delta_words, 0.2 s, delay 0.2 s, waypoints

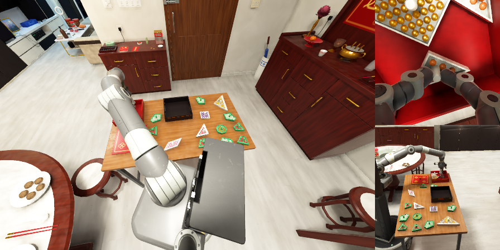R -495 739 753, -10 100 2, -98 -10 19, 7, tips 0 -18 175, 30 126 156, 0 13 178, -30 124 157. Base. Head -76 53. Camera 813, 0 80 60, 100 0 0

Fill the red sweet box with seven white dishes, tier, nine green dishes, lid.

R down 20 ccw 1 close 7t500511496i500500500m500482493r500500500 B501500500
